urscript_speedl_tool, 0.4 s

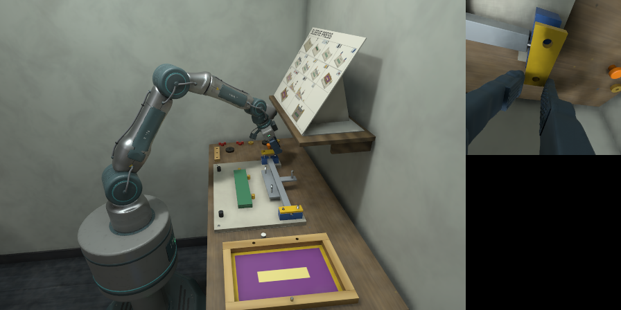R 174 599 1159, 41 89 19, -8 -17 98, 28. Base. Camera 1491, -3 48 88, 100 6 0

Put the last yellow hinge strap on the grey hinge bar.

speedl(in_tool([0.009, -0.004, 0.021, 0.00, 0.00, 0.00]), a=5)
rq_move(192)
set_base([0.000, 0.000, 0.000])
